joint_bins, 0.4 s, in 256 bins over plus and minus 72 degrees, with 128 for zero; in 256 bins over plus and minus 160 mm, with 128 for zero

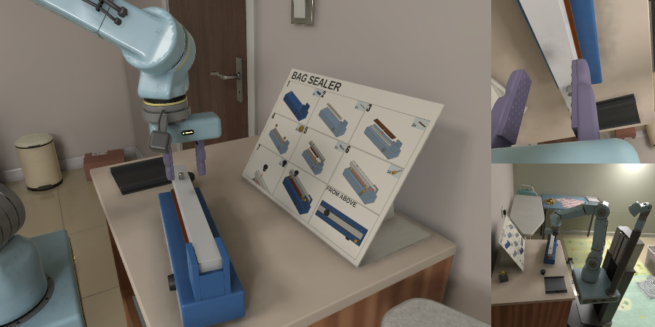R joints 30 0 2 120 -18 70 -126, 363 -156 149, 1 1 -100, -98 19 -1, 38. Torso joints 414. Base. Camera 211 -688 398, 43 81 -40, 88 -48 -2

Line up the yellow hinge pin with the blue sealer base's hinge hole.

128 127 128 126 127 131 127 135 128 128 128 128
